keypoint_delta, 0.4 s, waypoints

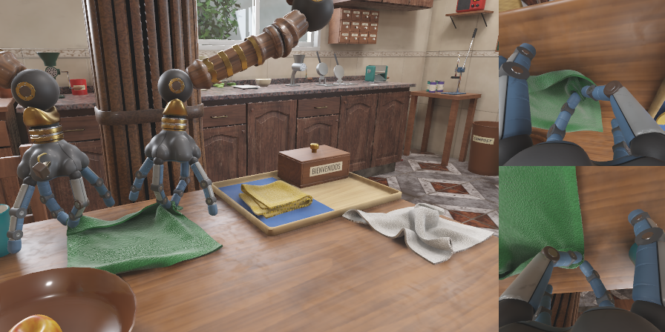R -399 345 687, 8 100 -3, -90 9 43, 3, tips 0 -13 175, 116 0 177, -2 10 173, -116 0 177. L -194 346 790, -7 98 -17, 37 18 91, 4, tips 0 12 175, 116 0 177, 5 -11 175, -116 0 177. Base. Camera 389, 0 30 95, 100 0 0

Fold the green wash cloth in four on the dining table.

R487509521500500502507500498t500505497i500500500m502493496r500500500 L490510519498499494501500503t500496498i501500499m495508495r499500500 B500500500
